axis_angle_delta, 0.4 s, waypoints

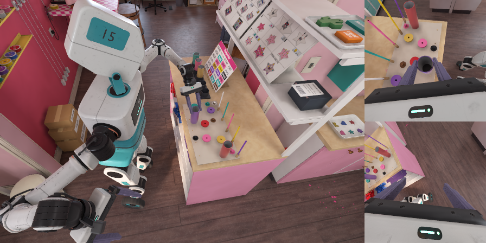R 211 -466 1191, 42 19 -89, -33 -88 -34, 128. L 434 189 1005, 31 -48 -82, -84 -54 0, 52. Base. Camera 378 -573 1878, -2 61 -80, 100 9 4

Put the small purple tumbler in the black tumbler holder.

right position: 0.0 0.0 0.0
left position: 1.0 15.4 3.4; rotation: -0.21 -0.01 0.98 1.4; gripper: 4.2
base: 0.0 0.0 0.0
